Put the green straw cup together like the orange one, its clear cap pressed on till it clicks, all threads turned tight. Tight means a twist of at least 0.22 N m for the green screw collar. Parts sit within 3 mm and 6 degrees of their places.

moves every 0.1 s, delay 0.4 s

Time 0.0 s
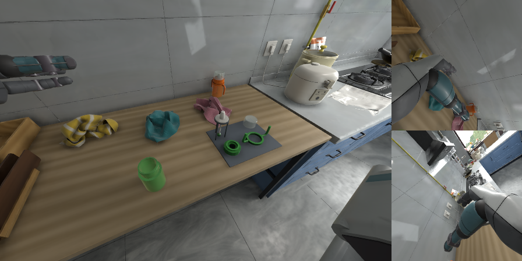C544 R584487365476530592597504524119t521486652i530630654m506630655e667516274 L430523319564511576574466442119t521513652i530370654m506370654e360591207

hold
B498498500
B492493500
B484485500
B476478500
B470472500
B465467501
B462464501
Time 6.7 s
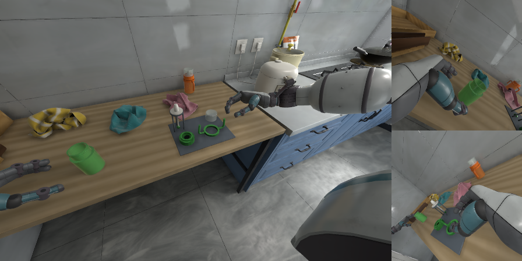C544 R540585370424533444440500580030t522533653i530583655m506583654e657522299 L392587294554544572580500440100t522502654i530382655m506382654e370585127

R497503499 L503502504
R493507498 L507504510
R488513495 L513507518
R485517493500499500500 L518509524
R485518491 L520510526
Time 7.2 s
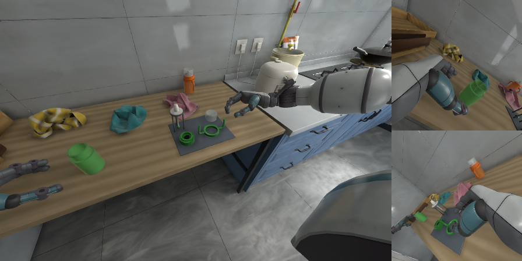C544 R540585370424533444440500580030t522533653i530583655m506583654e657522299 L392587294554544572580500440100t522502654i530382655m506382654e370584127

R487516492 L519509526
R491512493 L517507523e507531531
R494507496 L516506520e506525527
R497503498 L512505514e506518519
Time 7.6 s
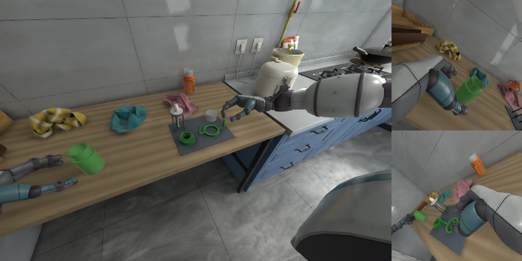C544 R536589369424533443440500580030t522533653i530583655m506583654e657525301 L397589301554544572580500440100t522502654i530382655m506382654e371595135

R499501499 L508504510e504512513
hold
hold
hold
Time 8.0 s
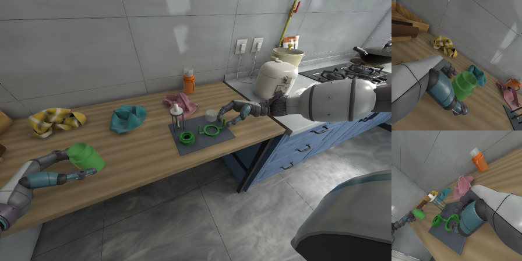C544 R532594366425532443439500580030t522533653i530583655m506583654e656527303 L405592311554544572580500440100t522502654i530382655m506382654e374607148

Rt500503500i500495499m500497500 L500500500t500498500i500503500m500504500
Rt500504500i500494499m500496500 Lt500496500i500504500m500505500
Rt500504500i500495500m500496500 Li500504500m500505500
Rt500504500i500496500m500496500 Lt500497500i500504500m500505500
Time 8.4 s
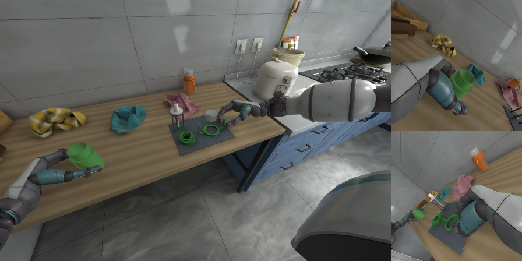C544 R532595366425533443440500580030t522533653i530583655m506583654e656528303 L406593312554544572580500440100t522502654i530382655m506382654e375610151

Ri500496500m500496500 Lt500497500i500504500m500505500
Rt499503500i500495500m500496500 Lt500497500i500504500m500505500
Rt499503500i500496500m500496500 Lt500497500i500504500m500505500
Rt500503500i500496500m500496500 Lt500497500i500504500m500505500
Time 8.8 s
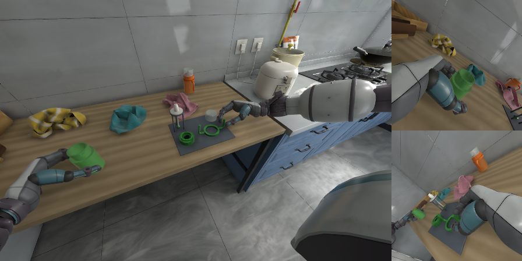C544 R532595366425533443440500580021t522536653i530577654m506579654e656528303 L406593312554544572580500440091t522498654i530386655m506387654e375610151

Rt500503500i500495500m500496500 Lt500497500i500504500m500505500
Rt500503500m500495500 Lt500497500i500504500m500505500
Rt500504500i500495500m500495500 Lt500497500i500504500m500505500
Rt500499500i500500499m500495500 Lt500496500i500505500m500505500
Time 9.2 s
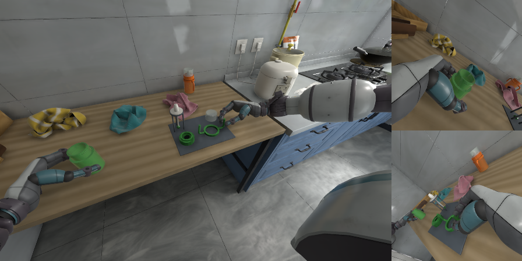C544 R532595366425533443440500580012t521540653i530572654m506574654e656528303 L406593312554544572580500440082t522495654i530391655m506393654e375610151

Rt500501500i500498500m499500500 Li500505500m500505500
Rt501510497i500493497m500498498 Lt500496500i500505500m500505500
Rt502521493i499487495m500496497 Lt500496500i500505500m500505500
Rt503527490i499483493m501492496 Lt500496500i500505500m500501500
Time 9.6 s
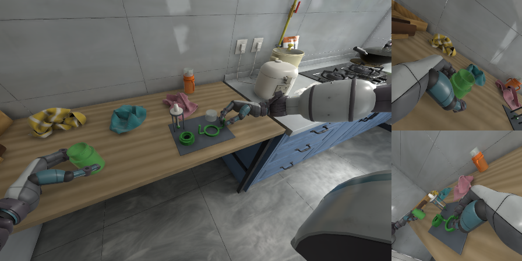C544 R532595366425533443440500580007t521542653i530569655m506570654e656528303 L406593312554544572580500440074t522492654i530396655m506399654e375610151

Rt503525491 Lt500501500i500505500
Li500501500m500499500
Lt500490499i500505499m500504499
Lt501479498i500511498m500507498
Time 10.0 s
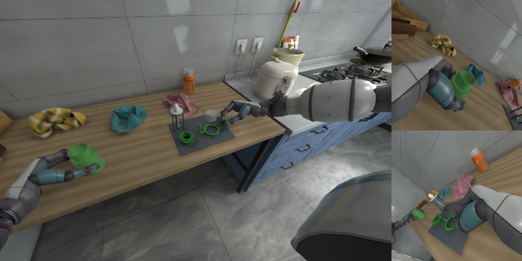C544 R532595366425533443439500580004t521543653i530567654m506569654e656528303 L406593312554544572580500440065t522488654i530402655m506404655e375610151

Lt501471496i500516497m500510498
Lt501474497
Lt501472496i500518497m500512498
hold
hold
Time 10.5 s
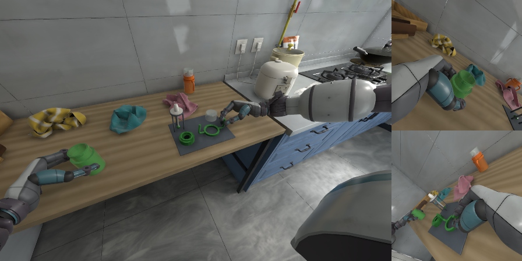C544 R532595366425533443440500580003t521544653i529567655m506568654e656528303 L406593312554544572580500440062t522487653i530405654m506404654e375610151

hold
R500494500 L501496500
R500487500 L504491502500501500500
R500476498502500501500 L513487507500503500500
R498469494505500502500 L524487512500505500500
R495465486513500506500 L539488519500508500500
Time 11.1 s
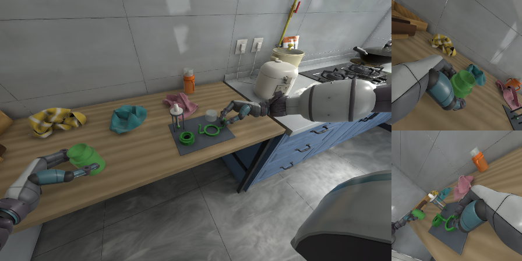C544 R532595366425533443439500580003t521544653i529567655m506568654e656528303 L406593312554544572580500440060t522486653i530406654m506405655e375610151

R493466477522500510500 L549488524500510500500e500513549
R490472471529501514500 L551485525500511500500
R488478469532501516500 L547481523500510500500
R485481469534500517500 L544478522499509501500
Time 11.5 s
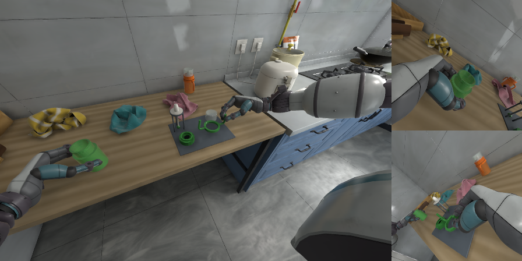C544 R531586365424533444440497580003t521544653i529567655m506568654e657523300 L411589315556544570578500437060t522486653i530406654m506405655e374611157

R483481471536500518500e505518494 L543473523499509501500e500500560
R480481473539500519500e502522502 L543467523499509500500e499495563
R477481475541500520500e497523511 L542462522500509500500e500490565
R474481477543500520500e492521520 L539461520500509500500
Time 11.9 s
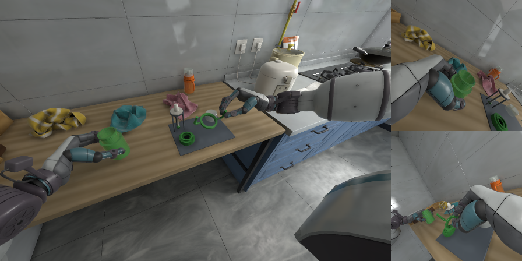C544 R527575355418539458444459572003t521544653i529567655m506568654e661520292 L430583324565544562569500427060t521486653i530406654m506405655e375616177

R471480480545500521500e487524528 L530467515500507501500
R470480484546500521500 L520475510500504500500
R468481487545500521500 L510487505500502500500
R466480491545499521500 L503494502
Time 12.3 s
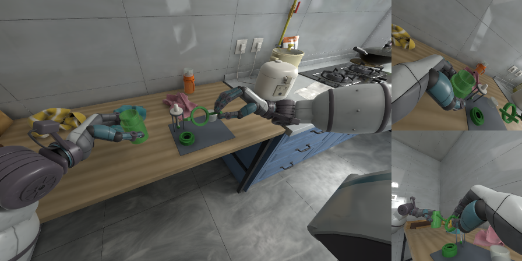C544 R519567345409534478460417538003t521544653i529567655m506568654e662527292 L448571332572545553559500419060t521486653i530406654m506405655e375615202

R464481495545499521500 Lt503472496
R462480499545500521500
R460481503545500520500e461520544
R459481507544500520500e459515543
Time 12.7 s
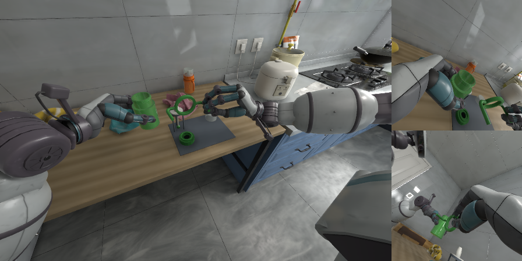C544 R509559339402518493483402486003t521544653i529567655m506568654e656536303 L457561336575546548554500416060t521486653i530406654m506405655e376611218

R458482512543500520500e456511542
R460486515539501518500
R466495515532501514500
R476506512522501510500
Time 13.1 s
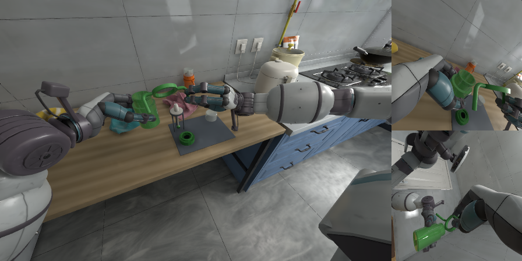C544 R494550337400491496509428431003t521544653i529567655m506568654e643545321 L458560337575546547553500415060t523487653i530406654m506406655e376611219

R487514506512500505500
R496517502
R500514500501501500500 Lt500472496
R500509500
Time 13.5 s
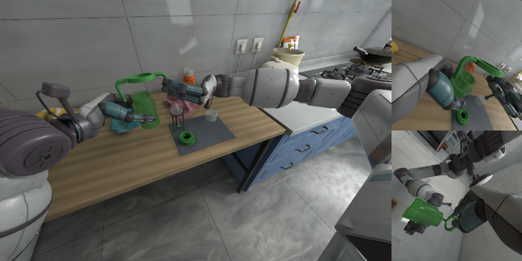C544 R477543342406469483522487403003t521544653i529567654m506568654e625550336 L457560337575546547553500415060t523487653i530406654m506406655e376611218

hold
R500501500500500499500
hold
hold
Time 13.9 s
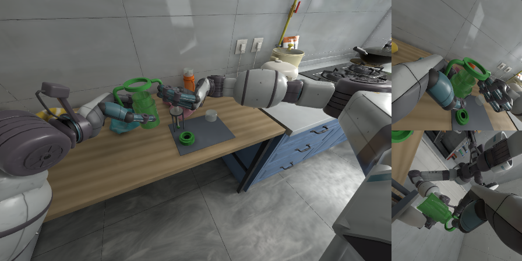C544 R474548344408466480522498403003t521544653i529567654m506568654e621552339 L457560337575546547553500415060t523487653i530406654m506406655e376611218

hold
R500501500
R500503500
R500507499500500501500
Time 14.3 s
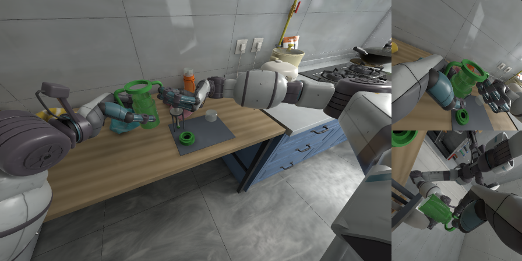C544 R474549344408467480522499402003t521544653i529567654m506568654e621553339 L457560337575546547553500415060t522487653i530406654m506406655e376611218

R500509499
R500511499500500501500
R500511499500500501500
R500512499
R500512499
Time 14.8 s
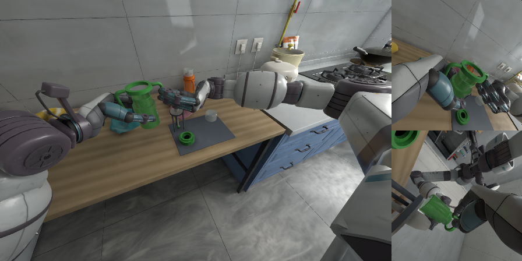C544 R474550344408467480522499402003t521544653i529567654m506568654e621553339 L457560337575546547553500415060t522487653i530406654m506406655e376611218

R500513500e499499501
R500513500e499499501
R500511500e498502501
R500508500
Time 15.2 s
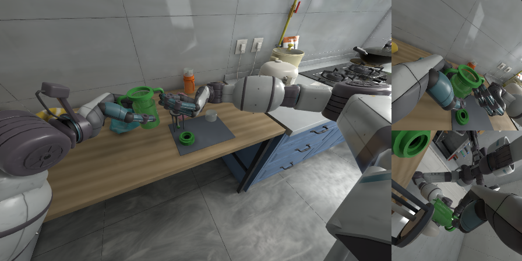C544 R474554343408465480522499402003t521544653i529567654m506568654e620555339 L457560337575546547553500415060t522487653i530406654m506406655e376611218

R500504500t502524491m500493497
hold
hold
hold
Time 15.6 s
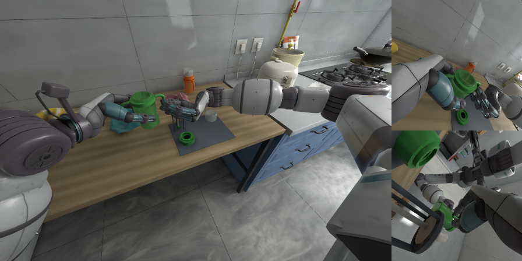C544 R474560343408465480522499402003t521544653i529567654m506568654e620556339 L457560337575546547553500415060t522487653i530406654m506406655e376611218

hold
R500501500
hold
R500502500
Rt502518494i500488495m501495498
